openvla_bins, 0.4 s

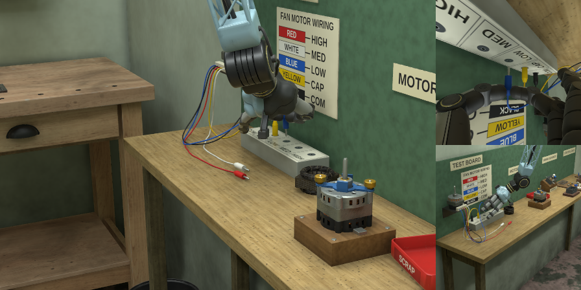R 151 -61 1630, 33 34 88, -93 -7 37, 5, tips 0 -15 158, 30 94 177, 0 13 160, -30 94 177. Camera 522, -3 -96 -29

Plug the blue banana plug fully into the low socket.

129 136 131 129 128 126 0 128 128 128 128 128 128 128 128 128 128 128 128
